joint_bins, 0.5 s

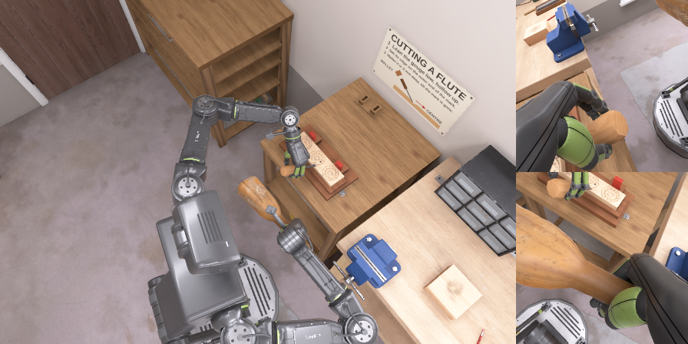R joints 82 21 -78 130 72 -89 95, 287 40 1035, -38 14 -91, 89 31 -32, 0, tips 13 49 119, 21 42 122, 6 35 117, -11 44 118, -27 46 108. L joints 79 66 -86 92 124 -72 -51, 417 272 977, -28 -6 -96, -25 97 2, 31, tips 7 -24 123, 25 -68 125, 6 -71 125, -10 -43 56, -22 -41 51. Torso joints 464. Base. Camera 107 -254 2278, 14 39 -91, 93 -37 -2

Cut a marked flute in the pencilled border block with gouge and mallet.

128 128 128 128 128 128 128 0 128 128 128 128 128 128 128 128 128 128 128 128 128 128 128 131 133 126 140 116 138 153 42 128 128 128 128 128 128 128 128 128 128 128 128 128 128 128 128 128 128 128
